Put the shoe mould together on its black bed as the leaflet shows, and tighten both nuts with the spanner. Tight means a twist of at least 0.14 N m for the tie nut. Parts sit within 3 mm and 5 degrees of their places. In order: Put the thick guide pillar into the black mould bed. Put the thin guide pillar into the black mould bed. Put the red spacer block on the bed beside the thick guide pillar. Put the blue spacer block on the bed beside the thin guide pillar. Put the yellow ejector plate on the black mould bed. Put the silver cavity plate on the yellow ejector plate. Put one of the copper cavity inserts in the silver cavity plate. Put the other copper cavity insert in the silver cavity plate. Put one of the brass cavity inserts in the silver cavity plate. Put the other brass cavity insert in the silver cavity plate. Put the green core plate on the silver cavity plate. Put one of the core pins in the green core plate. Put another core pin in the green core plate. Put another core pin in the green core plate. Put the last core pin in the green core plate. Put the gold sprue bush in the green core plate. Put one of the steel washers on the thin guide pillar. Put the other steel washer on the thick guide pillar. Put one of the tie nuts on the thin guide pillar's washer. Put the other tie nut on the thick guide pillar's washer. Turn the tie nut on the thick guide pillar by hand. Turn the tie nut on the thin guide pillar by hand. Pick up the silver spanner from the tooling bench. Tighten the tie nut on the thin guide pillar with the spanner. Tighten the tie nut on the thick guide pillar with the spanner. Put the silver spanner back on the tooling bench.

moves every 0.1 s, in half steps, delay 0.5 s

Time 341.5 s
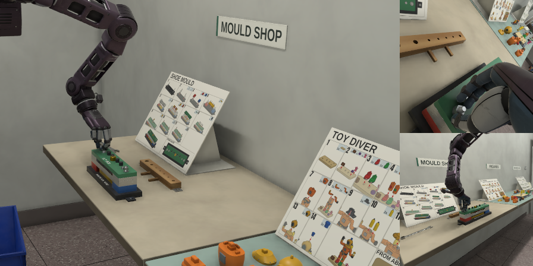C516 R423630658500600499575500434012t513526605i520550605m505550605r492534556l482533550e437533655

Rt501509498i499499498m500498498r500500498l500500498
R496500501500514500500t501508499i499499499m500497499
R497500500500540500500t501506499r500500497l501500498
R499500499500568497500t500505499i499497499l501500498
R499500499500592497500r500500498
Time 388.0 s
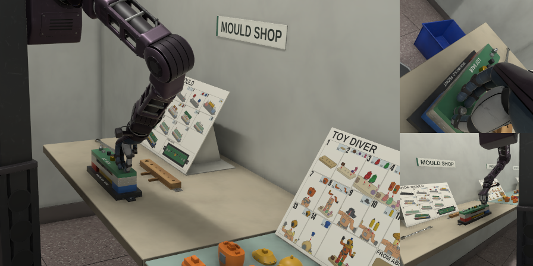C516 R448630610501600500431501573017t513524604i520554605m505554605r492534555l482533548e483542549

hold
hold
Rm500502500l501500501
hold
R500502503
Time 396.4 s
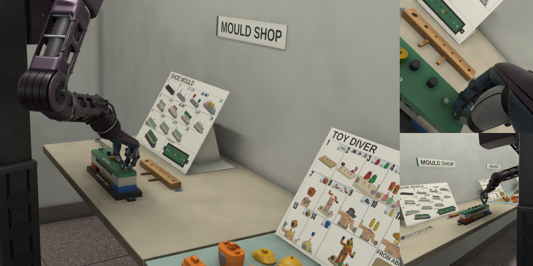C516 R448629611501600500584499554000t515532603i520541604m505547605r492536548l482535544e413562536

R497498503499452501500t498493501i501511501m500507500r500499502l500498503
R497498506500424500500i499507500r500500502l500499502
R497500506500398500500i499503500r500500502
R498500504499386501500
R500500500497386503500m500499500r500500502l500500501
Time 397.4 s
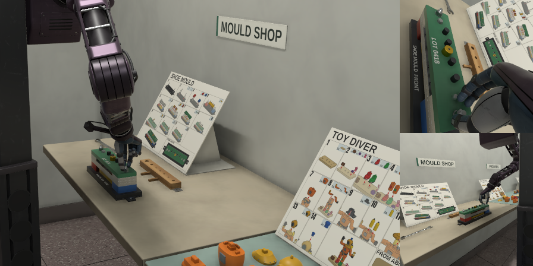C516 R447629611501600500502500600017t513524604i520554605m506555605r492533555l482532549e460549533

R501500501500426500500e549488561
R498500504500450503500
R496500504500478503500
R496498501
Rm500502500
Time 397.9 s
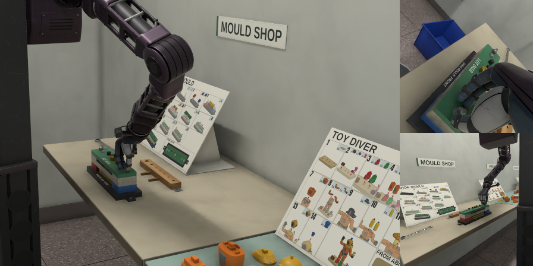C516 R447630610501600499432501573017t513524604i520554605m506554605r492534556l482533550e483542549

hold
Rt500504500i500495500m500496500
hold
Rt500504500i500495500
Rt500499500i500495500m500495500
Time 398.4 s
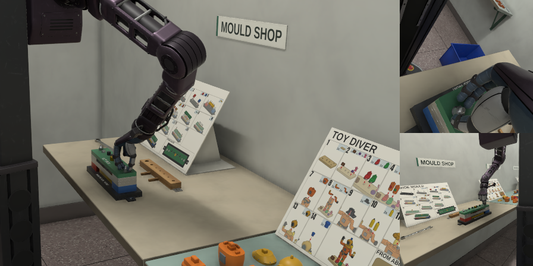C516 R447630610500600500417500556017t513524604i520554605m506553605r492534556l482533550e486542554

Ri500495500
Ri500495500m500495500
Rt500503500i500497500m500499500
Rt500508498i499498499m499498499r500500499l500500499
Rt501513497i499497498m499496498r500500497l500500498
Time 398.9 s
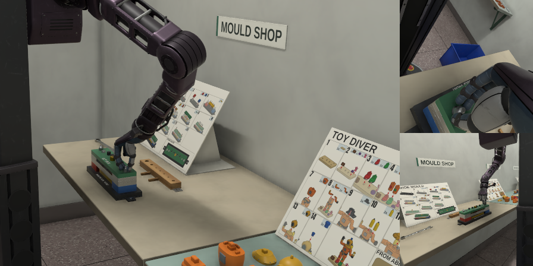C516 R447630610500600500417500556010t513525605i520548606m506548605r492534556l482533550e486542554

Rt501514496i499496498m499495497
R497500503500516500500t501512496i499495498l501500498
R497502503499542499500t501512496i499494498m500493497r500500498l501501498
R497502503500564500500r500500498
R494502503500574500500m500494498r500500498l500500498
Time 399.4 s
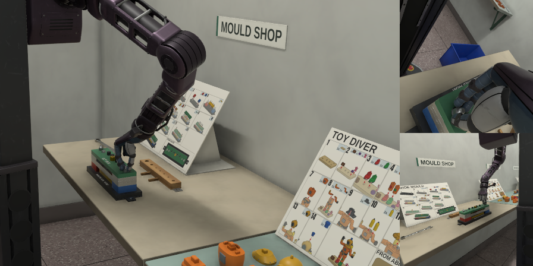C516 R447630610500600500417500556007t513527604i520545605m505547605r492534555l482533549e486542554

R496502501500578500500r500500498l500500498e430522434
R496502501500584500500e420526435
R494502503501594499500r500500498l500500498e403534440
R494502505503604500500
R496502504503612500500t505512497i499497499m500494497r499501498l500501498
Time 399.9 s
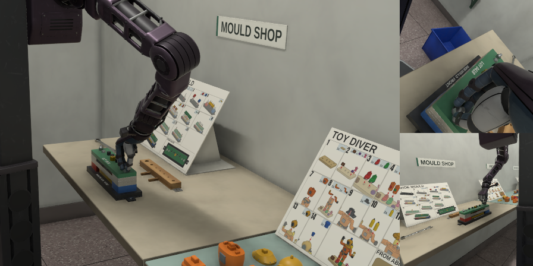C516 R448630611501600499445501584005t512527604i520544605m505546605r492534551l483534546e480543545

R497502503500620500500t506511498i499500500m500495498l500501499
R499502501500622500500t506508499i500502501m500496498r499501500l500501500e295560506
R499504499500608500500i500501500m499495497r500501501l500500501
R500506497499564499500t501504499i500499500m499493496
R500506497497524500500t498503499m500495498
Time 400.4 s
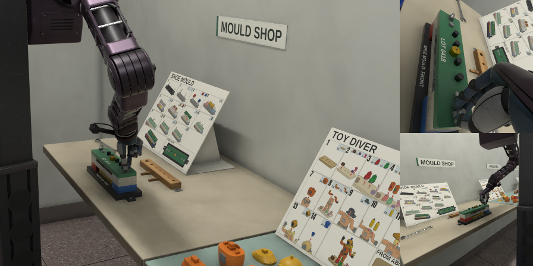C516 R448629611500600500527500596004t510527604i519541604m505546605r492534548l482534544e451553531

Ri500499499r500500501l500500501
R497506497t498502499
Rm499496498
R496506498499494499500t499501500i500499500m499498499
R497504497499486501500t500499500i500500501m500501500r500500499l500500499
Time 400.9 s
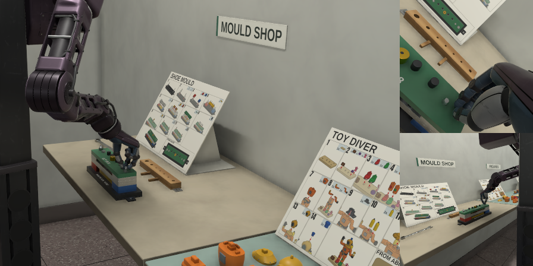C516 R448629611500600500584499554000t515533604i519542605m505547605r492535549l482535544e417562535

R499502499499472501500t500497500i500502500m500502500
R499500499499456501500t500494500i500504500m500504500
R499498501500436500500t499492501i500511500m500506500r500500502l501499502e612468477
R498498504500418500500t498494501i501510501m500506500r500499504
R498500504497408500500t498497501i500507501m500503500r500499503l500499502
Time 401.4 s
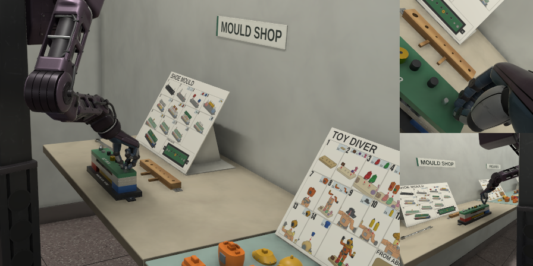C516 R448629611501600500582499557000t515533603i520543605m505548605r492535550l482535545e418562534

R498502504499406501500l500500501
R499504501499406501500t499500500m500499500r500500502l500500501
R499506499499406501500l500500501
R501504499499408501500l500500501e610462561
R503502500499414501500r500500502l500500501e589468565
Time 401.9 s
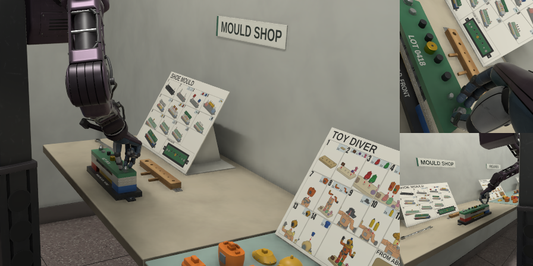C516 R447629611501600500535500594017t514525604i520554605m505555605r492534552l482534546e447554530

R501500501500432500500l500500501
R501498501500462500500l500500501
Rt499500500l501499502
hold
hold
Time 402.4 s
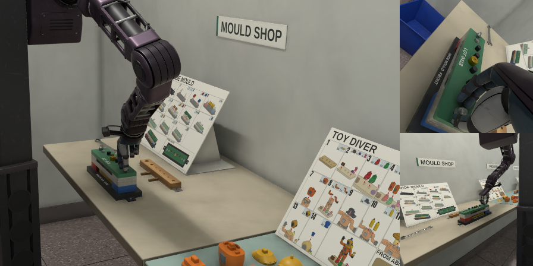C516 R447630610501600499456501590017t513525604i520554606m505554605r492534554l482534548e477544543

hold
Rt500504500i500494500m500495500
hold
Rt501500500i500493500m500495500
Rt500499500i500493500m500494500
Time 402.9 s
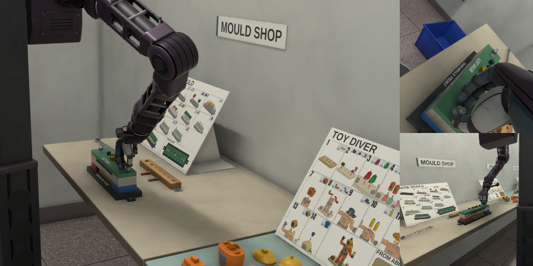C516 R447630610501600500441501581017t512524604i520554606m505554605r492534555l482533550e482542548

Ri500493500m500495500
Rt500501499i500495499m500498499
Rt501507498i499497498m500499498r500500499
Ri499499499r500500498l500500498
R500500500500504500500t501508499m500497499
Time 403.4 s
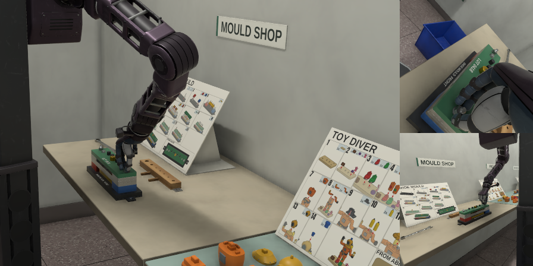C516 R447630610501600500441501581010t512525605i520547606m505548606r492534555l482532550e482542548

R500500503500524500500r500500497
R498502504501550501500l500501498
R500502503501574501500t501506499
R500502503501588501500i500500499r500501499e397536435
R501500504500594500500t500507498r500501499
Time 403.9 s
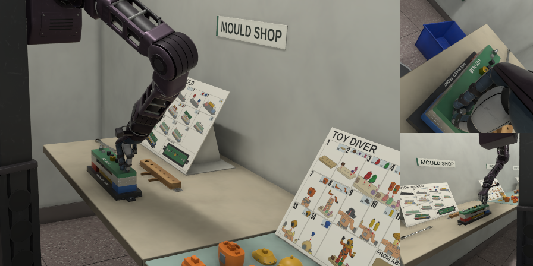C516 R447630610501600500442501582007t512526604i520543606m505548605r492534554l482533548e482542547

R503500506501598499500i501502500m499496498l500500499
R503500503500602497500
R503500500499598499500
R501500499499568499500
R501502499499532499500
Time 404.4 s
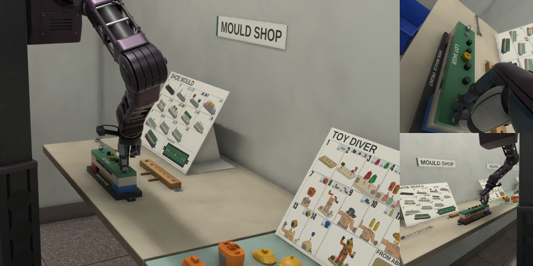C516 R447630611499600500501500600005t513526605i519541605m506547606r492534551l482534546e460550533

Rr500500499
Rt499503499
hold
R500502500t499502500i500501501m500496499
Rt500501500i500501500m500499500
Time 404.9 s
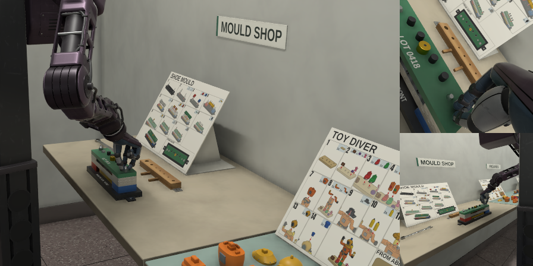C516 R447629611500600500563500578003t513529604i520541605m505549606r492535551l482533546e426559531

Rt500498500i500501500m500502500
Rt500496500i500503501m500504500
Rt500493500i500507500m500506499r500500501l500500501
Rt499494500i499513499r500500502
Rt499499500i500512497m500502499l500500502
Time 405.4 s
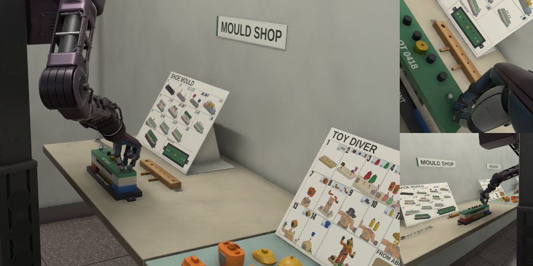C516 R447629611500600500563500577005t513529604i520543606m505549606r492535550l482533545e425559531

Ri499508499r500500502l500500502
R498490504i500501500l500500502
R498468504i500498501r500500502
R500446503l500500501
R500428503r500500502l500500501
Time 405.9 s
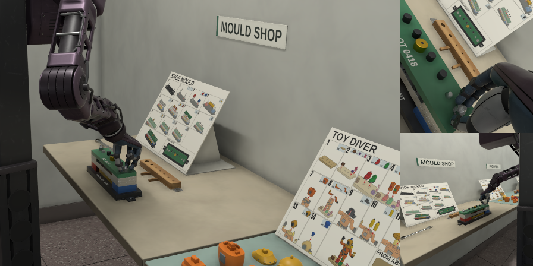C516 R448630610500600500563500577020t513523604i520554605m505556605r492535552l482533547e425559531

R500434503i500499500r500499502l501499502e520478484
R498462504e516488491
R500488503
hold
R500500503
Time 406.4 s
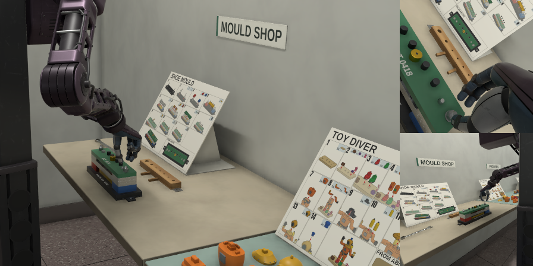C516 R448620610500600500563500577018t512524604i520555605m505555605r492534554l482533549e427556528

hold
Rt500497501i500504501m500498499
Rt500488502i499514502m499489491
Rt500476501i498525501m499482476
Rt500471499i495528498m500485465
Rt500476497i495521496m501493472
Ri495511497m501500483
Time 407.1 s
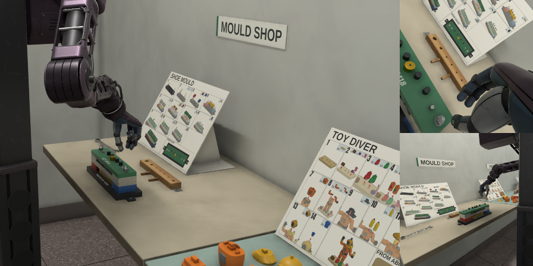C516 R447615611500600500563500578019t512524604i520555605m505555605r492533556l482532550e429554527

Rm501500492
hold
hold
Rm500500499 B502504506
B507513517
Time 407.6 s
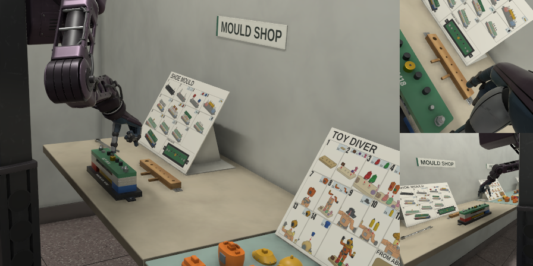C516 R448615611500600500563500578058t512492604i514588604m505537567r492533556l482532550e429554527

B513523532
B517533545
B521541556
B524548565
B525551569
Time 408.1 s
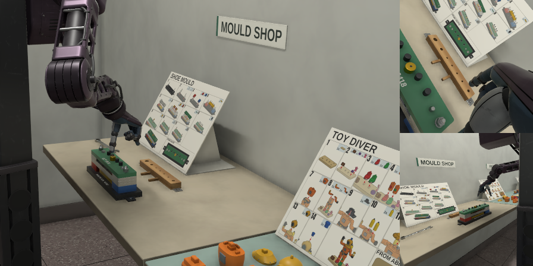C516 R447615613500600501561499579061t512489603i513589604m505537563r492533556l482532550e430554531

B526552572
B525551571
B524549567
B522545561
B519537550
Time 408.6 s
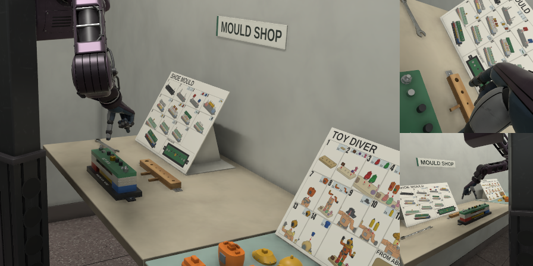C516 R434615652500600500543500590061t512489603i513589604m505537563r492533556l482532550e436555566

B514528538
B509518525
B504507511
hold
hold
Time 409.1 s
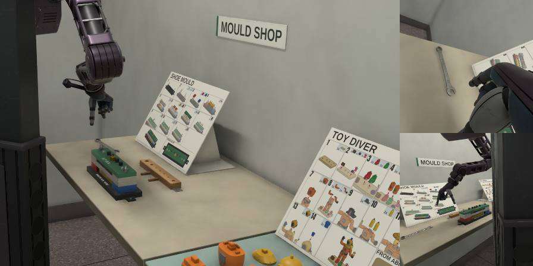C516 R411615689500600500520500598061t512489603i513589604m505537563r492533556l482532550e434554605

hold
hold
hold
R500506508500486500500t501508500i500492501
R504512516499470501500t501513497i500488497
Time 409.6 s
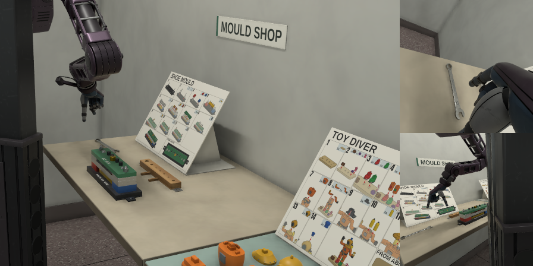C516 R406615694500600500515500599061t512489603i513589604m505537563r492533556l482532550e432554613

R506518524497454500500t500516490i500488494
R506522530497442500500t500513488i500488487
R506524533497434500500t500511490i500490490
R505526534496430498500t501511495i501490493
R506528536496426498500t501510498i501490498
